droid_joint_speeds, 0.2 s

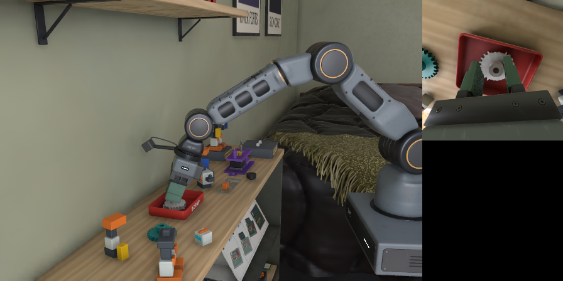R joints -10 39 81 0 38 0, 653 100 41, 35 6 -93, 17 -99 0, 36. Torso joints 427. Camera 460 1000 414, 10 -96 -25, -99 -10 -2

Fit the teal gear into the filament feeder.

[-0.01, -0.20, -0.17, 0.05, 0.39, -0.13, 0.62, 0.000]
